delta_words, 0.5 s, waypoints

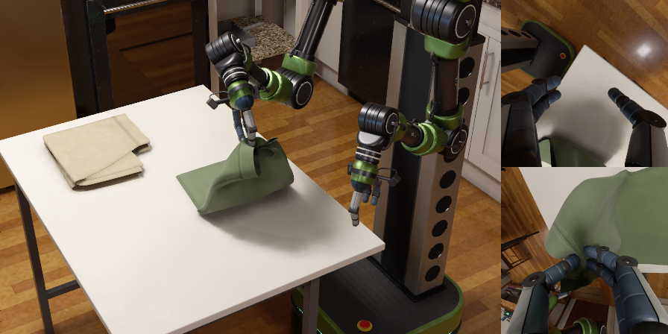R -6 1060 1687, 18 93 -31, -29 36 89, 3, tips 0 -14 143, 12 6 145, -12 6 145. L 272 1194 1586, 5 100 8, -49 10 -87, 70, tips 0 44 146, 12 -43 146, -12 -43 147. Base. Camera 1287, 0 56 83, 100 0 0

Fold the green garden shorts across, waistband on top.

R left 28 up 13 away 48 tipnear 4 tipright 2 close 3t500523488i500482491m500480489 L right 0 close 1t500499500i500500500m500500500 B500500500
